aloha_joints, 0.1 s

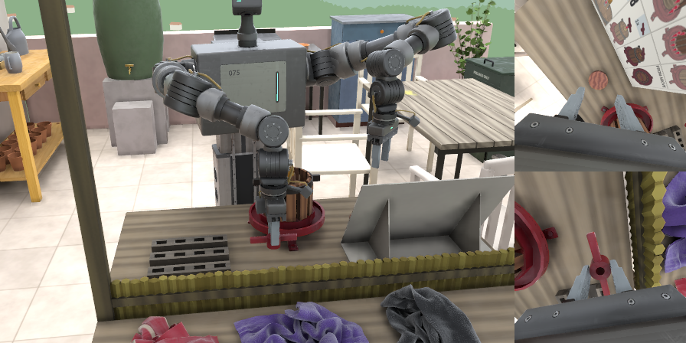R joints 99 1 -116 73 -67 16 -100, 582 -57 120, 1 0 -100, 99 -12 1, 36. L joints 125 47 -123 129 -70 14 28, 418 316 228, 0 0 -100, 64 -77 0, 56. Torso joints 748. Base. Camera 1662 -349 802, -89 21 -41, 23 97 -2
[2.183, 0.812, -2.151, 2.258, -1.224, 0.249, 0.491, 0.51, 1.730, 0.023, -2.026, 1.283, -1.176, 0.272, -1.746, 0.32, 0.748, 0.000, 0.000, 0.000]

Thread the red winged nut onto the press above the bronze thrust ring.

[2.183, 0.813, -2.151, 2.261, -1.224, 0.248, 0.493, 0.51, 1.810, 0.036, -1.948, 1.457, -1.237, 0.278, -1.630, 0.01, 0.749, 0.000, 0.000, 0.000]
